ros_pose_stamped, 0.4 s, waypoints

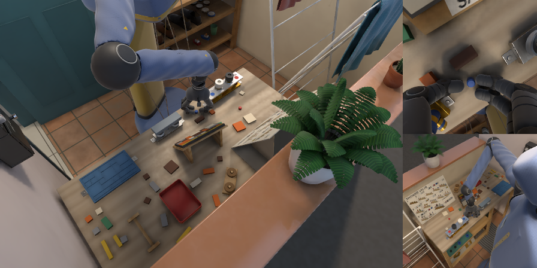R 415 -372 4, -5 -2 -100, -93 -37 6, 21, tips 0 -23 158, 15 20 160, -15 21 160. Base. Camera 722 -1112 1009, -19 51 -84, 93 36 1
pose: {position: {x: 0.4150, y: -0.3720, z: 0.0042}, orientation: {x: 0.828, y: -0.560, z: -0.018, w: 0.022}}
gripper: {position: 0.0205}
thumb: {thumb_x: 0.0000, thumb_y: -0.0225, thumb_z: 0.1585}
index: {index_x: 0.0152, index_y: 0.0205, index_z: 0.1598}
middle: {middle_x: -0.0152, middle_y: 0.0206, middle_z: 0.1599}
base: {forward: 0.0000, left: 0.0000, turn_left: 0.000}

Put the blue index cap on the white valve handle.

pose: {position: {x: 0.4153, y: -0.3723, z: 0.0053}, orientation: {x: 0.830, y: -0.557, z: -0.018, w: 0.023}}
gripper: {position: 0.0141}
thumb: {thumb_x: 0.0000, thumb_y: -0.0167, thumb_z: 0.1587}
index: {index_x: 0.0152, index_y: 0.0155, index_z: 0.1598}
middle: {middle_x: -0.0152, middle_y: 0.0156, middle_z: 0.1599}
base: {forward: 0.0000, left: 0.0000, turn_left: 0.001}
